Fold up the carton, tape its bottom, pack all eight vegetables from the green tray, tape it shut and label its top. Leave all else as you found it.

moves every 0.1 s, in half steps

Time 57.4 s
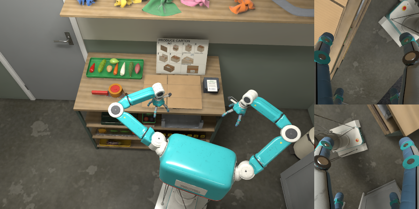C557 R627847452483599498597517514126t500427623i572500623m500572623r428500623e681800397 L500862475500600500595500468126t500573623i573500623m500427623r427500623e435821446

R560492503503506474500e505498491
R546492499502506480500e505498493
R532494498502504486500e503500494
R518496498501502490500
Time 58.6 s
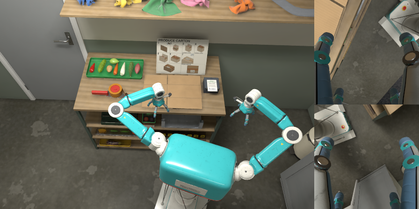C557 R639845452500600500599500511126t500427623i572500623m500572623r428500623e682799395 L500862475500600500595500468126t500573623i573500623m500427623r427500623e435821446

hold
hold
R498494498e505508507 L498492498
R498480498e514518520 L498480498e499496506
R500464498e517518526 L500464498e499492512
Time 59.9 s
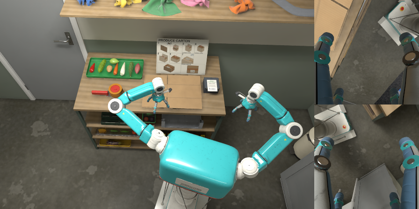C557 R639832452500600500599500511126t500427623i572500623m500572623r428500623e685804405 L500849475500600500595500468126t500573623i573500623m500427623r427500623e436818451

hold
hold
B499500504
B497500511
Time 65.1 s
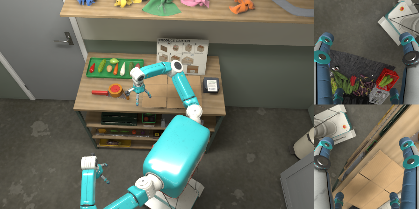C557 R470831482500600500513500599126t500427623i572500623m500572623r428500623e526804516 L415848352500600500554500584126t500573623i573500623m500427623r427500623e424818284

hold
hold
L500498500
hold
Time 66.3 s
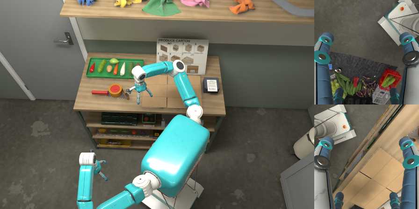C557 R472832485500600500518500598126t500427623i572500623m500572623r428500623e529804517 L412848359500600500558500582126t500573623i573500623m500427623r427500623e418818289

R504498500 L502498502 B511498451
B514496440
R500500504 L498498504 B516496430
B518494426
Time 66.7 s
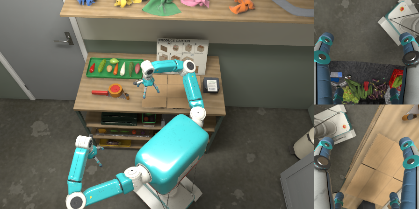C557 R486832497500600500536500593126t500427623i572500623m500572623r428500623e546804517 L403848384500600500572500570126t500573623i573500623m500427623r427500623e398818311

B520491428
R500498502 B521489432
B521487439
B521485447
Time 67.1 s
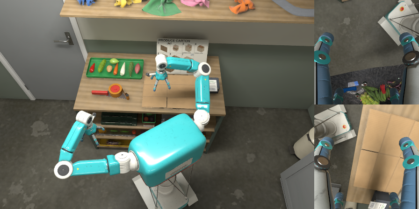C557 R507832509500600500558500582126t500427623i572500623m500572623r428500623e571804513 L398848420500600500587500549126t500573623i573500623m500427623r427500623e375818351

B519482452
L502498500 B517480458
B514479466
B511477475
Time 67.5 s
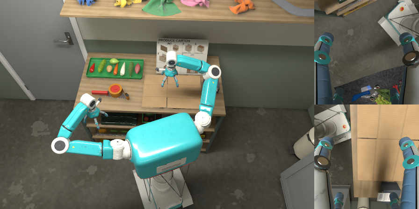C557 R522832515500600500572500570126t500427623i572500623m500572623r428500623e587804507 L399848448500600500594500533126t500573623i573500623m500427623r427500623e364818386

B508475486
B505473497
R498496498 L500498496 B501472509
hold
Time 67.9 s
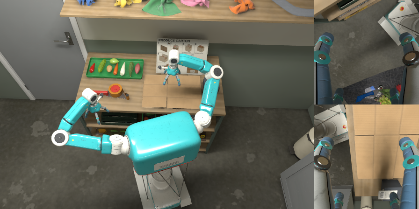C557 R524832518500600500573500568126t500427623i572500623m500572623r428500623e590804506 L399848453500600500595500531126t500573623i573500623m500427623r427500623e362818397

hold
R502498498
hold
hold
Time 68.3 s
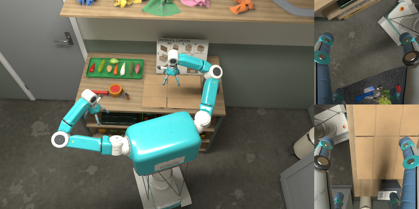C557 R523832518500600500573500568126t500427623i572500623m500572623r428500623e589804507 L399848453500600500595500531126t500573623i573500623m500427623r427500623e362818395

hold
L500496498
hold
hold
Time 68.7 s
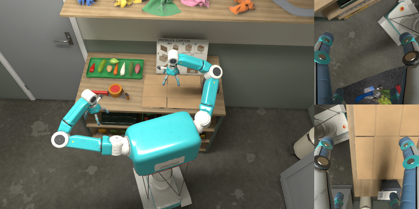C557 R523832517500600500573500568126t500427623i572500623m500572623r428500623e589804507 L399848453500600500595500531126t500573623i573500623m500427623r427500623e362818395

Lt500498500i497500500m500497499r503500500 B500500500
Lt500495501i493500502m500485492r507500502
Lt500478505i479500505r521500505
R504496496 L502498500t500477505i479500504r521500504
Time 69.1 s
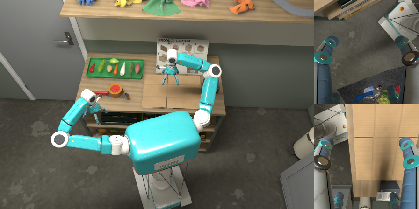C557 R522832519500600500573500569126t500427623i572500623m500572623r428500623e588804509 L398848453500600500595500531126t500560626i561500626m500415617r439500626e362818394

R507494493 Lt500480503i479500503r521500503
L502496500t500487500i485500500r515500500
L500498500t500491499i488500499m500499499r512500499
Lt500492498i491500498r509500498
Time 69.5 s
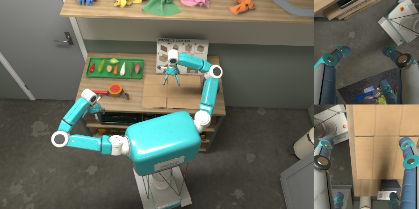C557 R524832518500600500573500568126t500427623i572500623m500572623r428500623e589804507 L399848453500600500595500531116t500542627i542500627m500413615r458500627e362818395

R500498496 L501496494t500492497i492500498r508500498
R496498496 L499496494t500491496i493500497r507500497
R496498500 Lt500493497i493500497r507500497
hold
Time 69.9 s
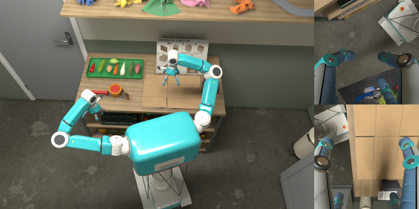C557 R523832518500600500573500568126t500427623i572500623m500572623r428500623e589804507 L398848453500600500595500531107t500532623i533500624m500412615r467500624e362818395

L502498498
hold
R506508501 L525504509505504494500
R513528506e523502495 L569518532513514487500
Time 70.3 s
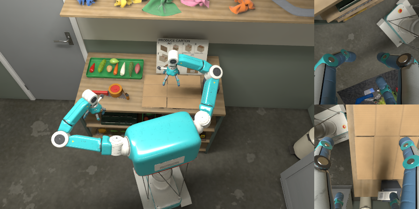C557 R524832517500600500573500568126t500427623i572500623m500572623r428500623e589805507 L401849453501600501595498530106t500532623i532500623m500412615r468500623e362818396

R521542512e533498490 L599526547520520482500
R523546513e534498488 L609530551525522479500
R521546510e529506491 L609530549525522479500
R519546510e525516497 L607530548523522478500
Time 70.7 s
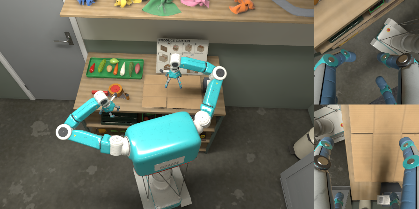C557 R528844520500600500573500568126t500427623i572500623m500572623r428500623e596805505 L426856465519597517597479510106t500532623i532500623m500412615r468500623e362827411

R521546512 L609528551523522478500
R523546513 L609530549523520476500
R521546510 L610530539525520477500
R521546510 L614530527525522479500
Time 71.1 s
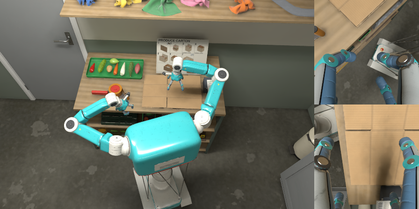C557 R533855523500600500573500568126t500427623i572500623m500572623r428500623e601810505 L451863475539588528592463490106t500532623i532500623m500412615r468500623e368838427

R521546510 L617528517525522479500
R521546510 L620526506523522478500
R521546510 L621526498523522478500
R521544512 L619526495525520479500
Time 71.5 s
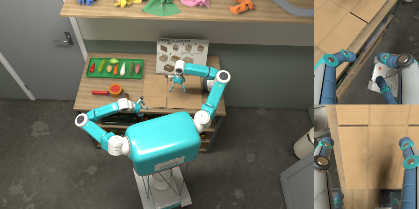C557 R538865525500600500573500568126t500427623i572500623m500572623r428500623e605815504 L477869476557575534582452467106t500532623i532500623m500412615r468500623e379852441

R521546510 L621526496525520479500
R521546510 L621526494523522478500
R521546510 L621526496523522478500
R521546510500502500500 L621526496525522479500
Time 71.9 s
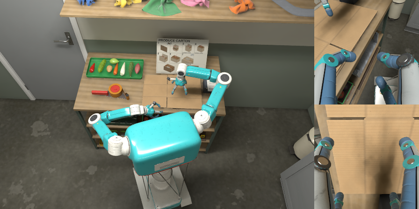C557 R541874528500600500573500568126t500427623i572500623m500572623r428500623e609820504 L501873475572560534568447449106t500532623i532500623m500412615r468500623e395867450

R521546512 L621526496525520479500
R521546512 L621526496522520480500
R517534508 L593520496518516484500
R510514503 L543510497
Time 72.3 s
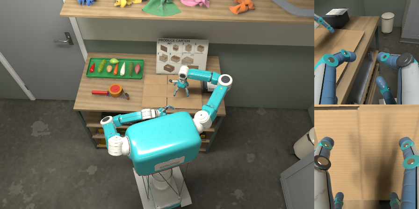C557 R546885530500600500574500568126t500427623i572500623m500572623r428500623e611824503 L527878474585542531551448431106t500532623i532500623m500412615r468500623e413880452

L506502499504502498500
hold
R500498498 L500498500
hold
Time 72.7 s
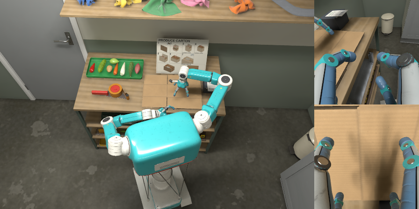C557 R546885530500600500574500568126t500427623i572500623m500572623r428500623e612824503 L527878474585542531551448431106t500532623i532500623m500412615r468500623e413880451

hold
L500496500
hold
L500496498
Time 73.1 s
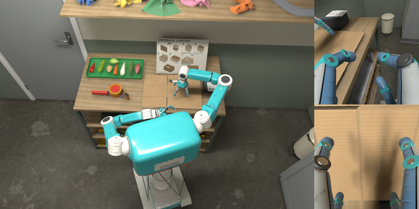C557 R546885530500600500574500568126t500427623i572500623m500572623r428500623e612824503 L527878474585542531551448431106t500532623i532500623m500412615r468500623e413880452

hold
hold
R502528498
R504556498500498500500
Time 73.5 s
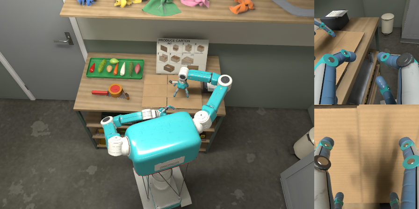C557 R546889530500600500574500568126t500427623i572500623m500572623r428500623e612825503 L527878474585542531551448431106t500532623i532500623m500412615r468500623e413880452

R504558500
R502542500
R500522498
R500506498
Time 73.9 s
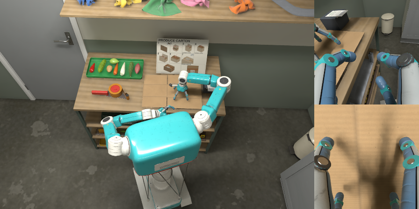C557 R546897530500600500573500568126t500427623i572500623m500572623r428500623e611830503 L527878474585542531551448431106t500532623i532500623m500412615r468500623e413880452

hold
hold
R500502498
R500508498
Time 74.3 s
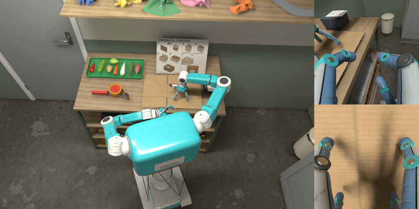C557 R546898530500600500573500568126t500427623i572500623m500572623r428500623e611830503 L527878474585542531551448431106t500532623i532500623m500412615r468500623e413880452

hold
R500500500
hold
hold
